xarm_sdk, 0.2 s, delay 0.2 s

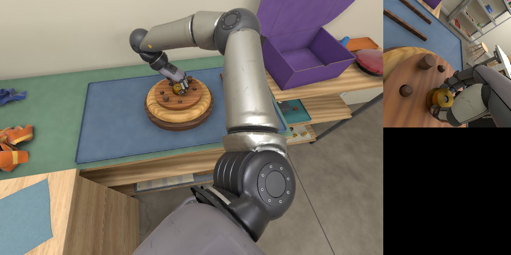R 451 -331 117, 0 0 -100, -89 -45 0, 26, tips 12 20 104, 18 58 105, 3 59 105, -10 54 103. Base. Head -45 61. Camera 97 -49 608, 34 -34 -87, -71 -70 0
arm.set_servo_cartesian([450.6, -330.9, 117.4, -179.8, -0.2, -63.1])
arm.set_gripper_position(273)
arm.move_thumb(11.8, 20.1, 103.9)
arm.move_index(18.2, 57.8, 104.8)
arm.move_middle(3.1, 59.3, 105.3)
arm.move_ring(-10.2, 53.7, 102.6)
base.move(0.0, 0.0, 0.0)
head.move(-45.2, 60.8)

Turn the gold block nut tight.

arm.set_servo_cartesian([448.5, -328.9, 117.4, -179.7, 0.2, -120.7])
arm.set_gripper_position(119)
arm.move_thumb(13.0, 34.6, 100.1)
arm.move_index(17.5, 50.5, 103.1)
arm.move_middle(3.4, 52.9, 103.4)
arm.move_ring(-10.3, 53.6, 102.6)
base.move(0.0, 0.1, 0.0)
head.move(-45.1, 60.8)
